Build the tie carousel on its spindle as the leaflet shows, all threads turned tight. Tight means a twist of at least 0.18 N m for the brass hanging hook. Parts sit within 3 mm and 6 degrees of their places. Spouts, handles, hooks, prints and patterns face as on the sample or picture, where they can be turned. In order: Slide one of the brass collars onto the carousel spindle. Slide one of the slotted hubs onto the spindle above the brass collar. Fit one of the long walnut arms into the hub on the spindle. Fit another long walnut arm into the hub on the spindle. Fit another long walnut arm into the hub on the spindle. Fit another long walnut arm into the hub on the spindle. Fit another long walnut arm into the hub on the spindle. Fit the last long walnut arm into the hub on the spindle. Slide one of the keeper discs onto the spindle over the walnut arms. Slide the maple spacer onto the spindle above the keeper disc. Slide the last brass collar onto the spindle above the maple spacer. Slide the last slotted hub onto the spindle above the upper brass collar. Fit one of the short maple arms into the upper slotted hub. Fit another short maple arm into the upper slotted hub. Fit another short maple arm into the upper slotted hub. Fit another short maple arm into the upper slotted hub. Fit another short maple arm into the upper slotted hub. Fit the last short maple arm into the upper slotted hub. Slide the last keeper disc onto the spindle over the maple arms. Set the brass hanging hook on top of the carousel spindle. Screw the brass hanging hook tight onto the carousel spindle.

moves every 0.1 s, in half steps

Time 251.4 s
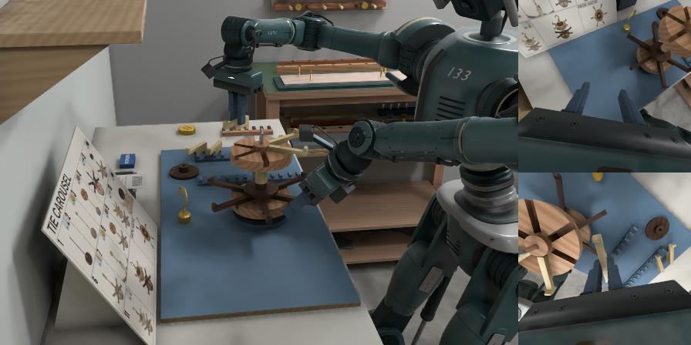C526 R487638595499600499419500558011e532598652 L516643501448578534557503582052e591577427

R501464399500524500500
R501472394500524500500
R502480396501524502500e464478418
R502494405500522500500
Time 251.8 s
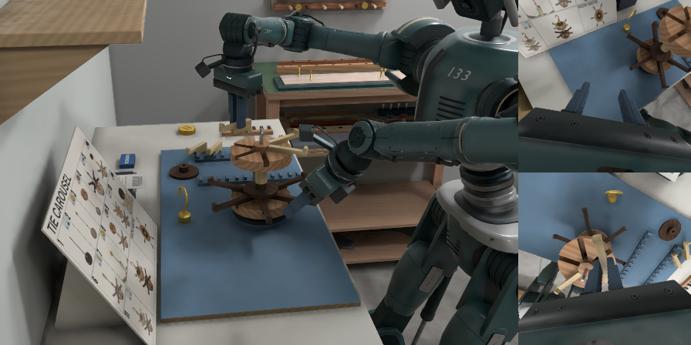C526 R488631570499600500432499574011e522594635 L516643501448578534557503582052e591577427

R503508422500518500500
R502524451500512500500
R503532481
R504524498
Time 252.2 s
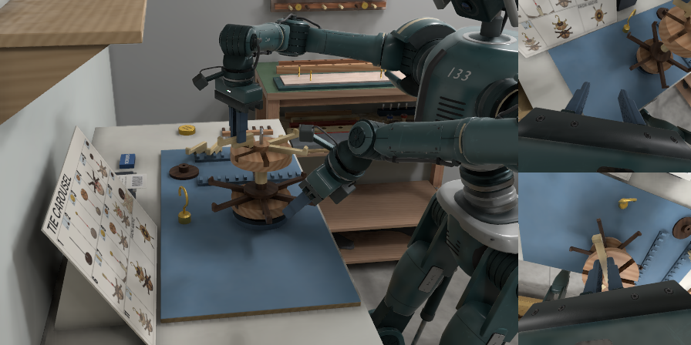C526 R489635558499600500439499580011e520595626 L516643501448578534557503582052e591577427

hold
R500502500
hold
hold
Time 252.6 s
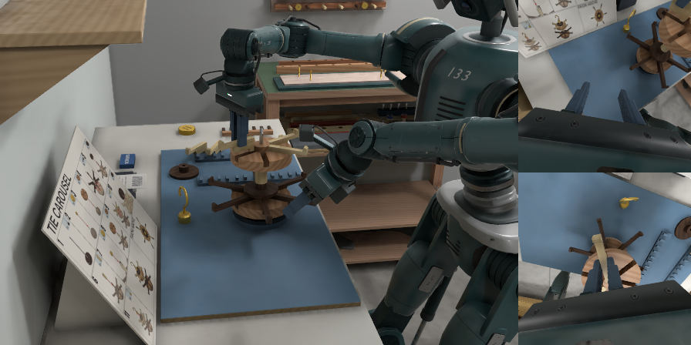C526 R489636558499600500439499579011e520595626 L516643501448578534557503582052e591577427

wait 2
R501500502
R503504503499498498500
R504508505499496498500
R504510505
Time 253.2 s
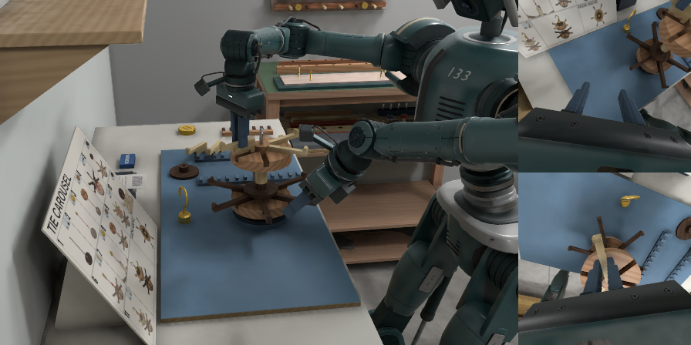C526 R490637559500600500438500579011e520596627 L516643501448578534557503582052e591577427

R503510503
R503510501
R500512500
R500510500
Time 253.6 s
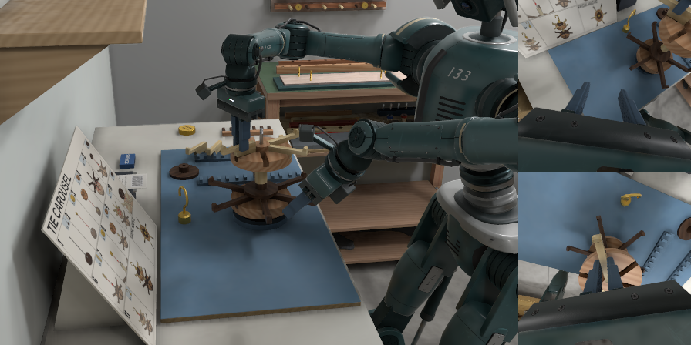C526 R490639559500600500438500578011e520597628 L516643501448578534557503582052e591577427

R500510500
R499510503500502500500
R499512503499504498500
R499510503
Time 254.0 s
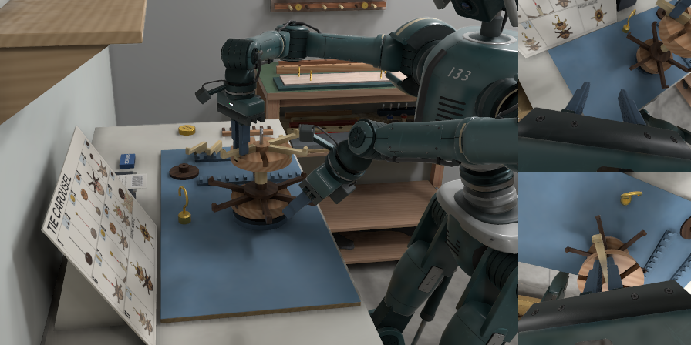C526 R490642560501600499439501579011e520598628 L516643501448578534557503582052e591577427

R500506500500500500510
R500502500501500502509
hold
hold
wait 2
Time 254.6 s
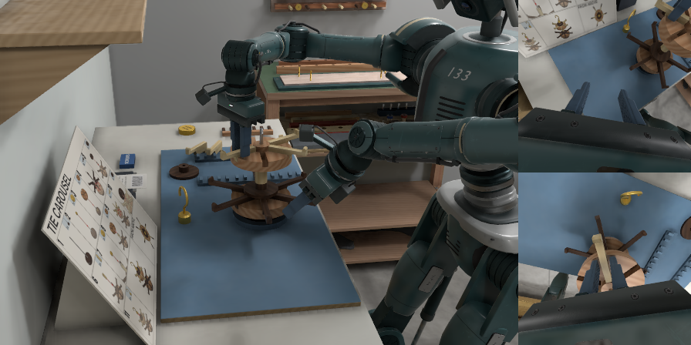C526 R490642560500600500439500579020e520598628 L516643501448578534557503582052e591577427

R500478500
R496458506
R487458539500496500500
R474474575500492500500
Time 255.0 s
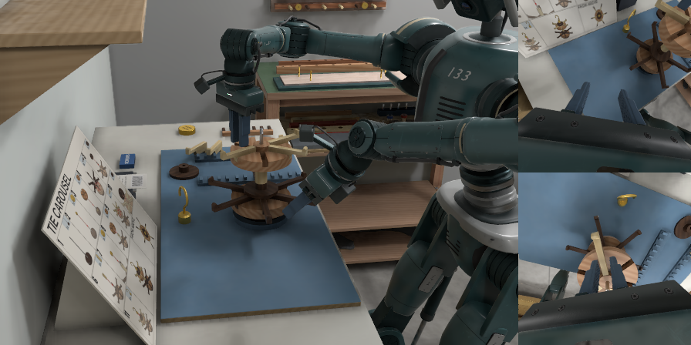C526 R489636563500600500438500579020e521596630 L516643501448578534557503582052e591577427

R468498595500490500500
R466516600500488500500
R467528598500488500500
R467534598498488501500
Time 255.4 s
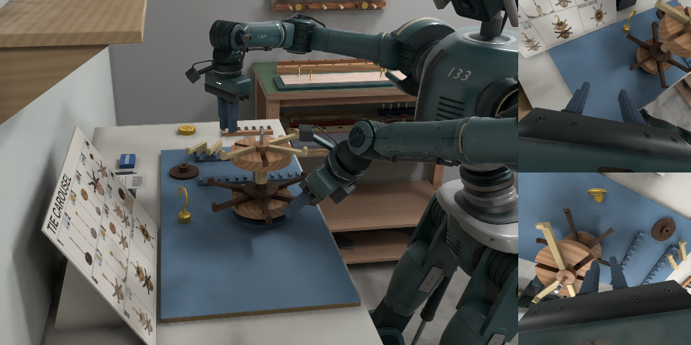C526 R481638584500600499432500573020e526598643 L516643501448578534557503582052e591577427

R468538595500488500500
R468540595500488500500
R468544595500488500500
R466544596500490500500
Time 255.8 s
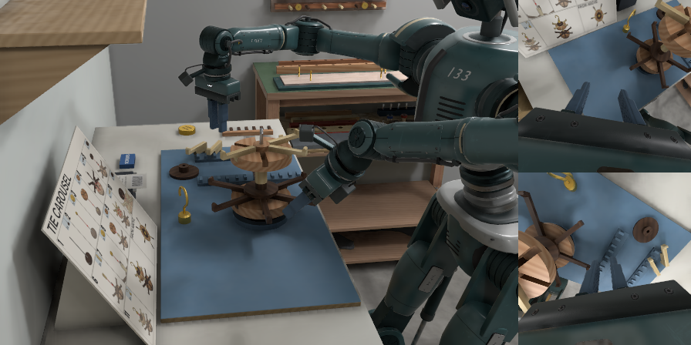C526 R474646604500600498426501567020e532601653 L516643501448578534557503582052e591577427

R467544593500490500500
R469544593499488503500
R470546596499488503500
R470544594500488500500
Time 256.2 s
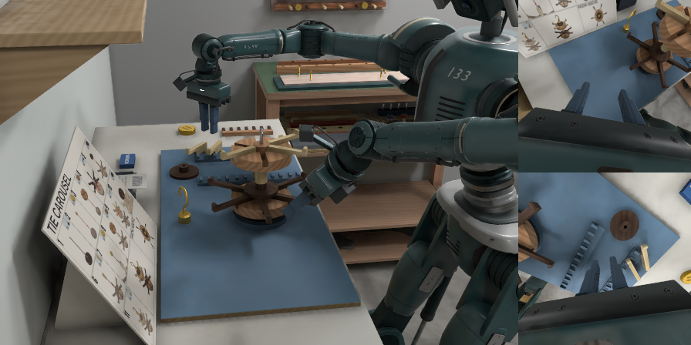C526 R467656625499600498421501561020e536604657 L516643501448578534557503582052e591577427

R466542592500488500500
R466544592501488502500
R470544590501488502500
R473544582500490500500
